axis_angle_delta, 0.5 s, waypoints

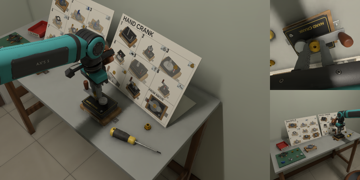R 548 194 899, 1 0 -100, -22 98 0, 22. Base. Camera 346 -488 1602, 34 62 -71, 88 -48 0

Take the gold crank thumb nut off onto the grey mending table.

position: -0.2 0.0 0.3; rotation: -0.01 0.01 1.00 69.2; gripper: 0.0
base: 0.0 0.0 0.0
